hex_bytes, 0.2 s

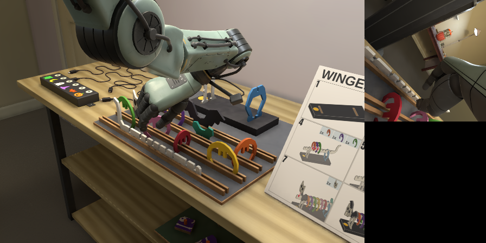R -76 384 760, -40 84 36, -82 -15 -56, 13, tips 19 33 149, 20 79 150, 8 52 90, -14 49 79. Base. Camera 464, 0 44 90, 100 1 0

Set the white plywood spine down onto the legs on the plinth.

82284B84B7C08157A8E40800800800800800800800800800800800800800800800
